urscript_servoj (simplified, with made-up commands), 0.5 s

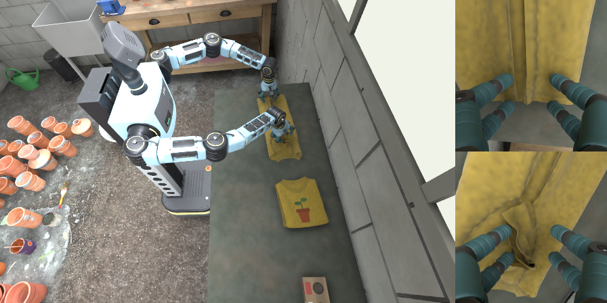R joints 81 0 -96 41 85 -61 10, 648 5 846, 28 17 -95, 80 51 33, 43, tips 19 -30 131, 19 30 131, -19 29 131, -19 -29 131. L joints 86 36 -103 62 93 -74 31, 594 278 835, 3 1 -100, -99 -10 -3, 40, tips 19 28 131, 19 -28 131, -19 -28 131, -19 28 131. Torso joints 668. Base. Camera 471 -634 1805, -10 50 -86, 99 1 -11
right: servoj([1.4177, 0.0016, -1.6696, 0.7096, 1.4825, -1.0609, 0.1694])
right: rq_move(156)
right: set_thumb([0.019, -0.030, 0.131])
right: set_index([0.019, 0.030, 0.131])
right: set_middle([-0.019, 0.029, 0.131])
right: set_ring([-0.019, -0.029, 0.131])
left: servoj([1.4993, 0.6314, -1.7926, 1.0742, 1.6280, -1.2872, 0.5472])
left: rq_move(164)
left: set_thumb([0.019, 0.028, 0.131])
left: set_index([0.019, -0.028, 0.131])
left: set_middle([-0.019, -0.028, 0.131])
left: set_ring([-0.019, 0.028, 0.131])
set_torso([0.668])
set_base([0.000, 0.000, 0.0000])

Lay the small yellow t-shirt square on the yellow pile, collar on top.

right: servoj([1.4350, 0.0323, -1.6603, 0.7635, 1.4706, -1.0462, 0.1997])
right: rq_move(142)
right: set_thumb([0.019, -0.033, 0.131])
right: set_index([0.019, 0.032, 0.131])
right: set_middle([-0.019, 0.033, 0.131])
right: set_ring([-0.019, -0.033, 0.131])
left: servoj([1.5194, 0.6501, -1.7838, 1.1042, 1.6104, -1.2761, 0.5612])
left: rq_move(150)
left: set_thumb([0.019, 0.031, 0.131])
left: set_index([0.019, -0.031, 0.131])
left: set_middle([-0.019, -0.031, 0.131])
left: set_ring([-0.019, 0.032, 0.131])
